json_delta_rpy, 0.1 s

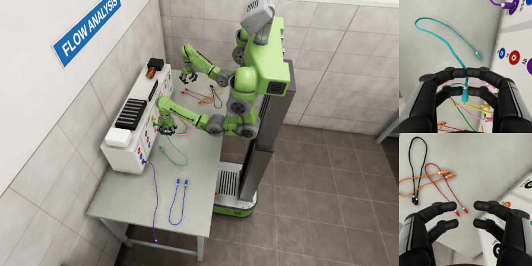R 450 -361 199, 0 0 -100, 75 66 0, 27, tips 18 -22 130, 18 22 130, -18 21 130, -18 -21 130. L 483 131 185, 3 0 -100, 100 3 3, 0, tips 20 6 129, 18 -3 129, -18 -11 129, -18 11 129. Base. Camera 136 975 1284, 11 -62 -78, -98 -17 0

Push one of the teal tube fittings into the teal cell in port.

{"right": {"position": {"x": 0.4, "y": -0.2, "z": -0.2}}, "left": {"position": {"x": 7.4, "y": -3.7, "z": 21.2}, "rotation": {"roll": -1.8, "pitch": -6.2, "yaw": 2.6}}}
